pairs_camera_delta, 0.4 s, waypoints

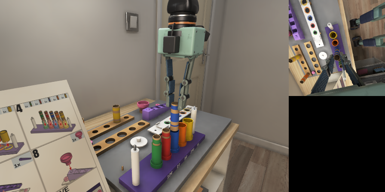R 86 12 440, 0 94 34, 75 22 -62, 24. Base. Camera 345, -1 -95 -32

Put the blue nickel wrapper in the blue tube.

position x=+0 y=+22 z=+8 grip=-1 | base forward=+0 left=+0 turn_left=+0.0
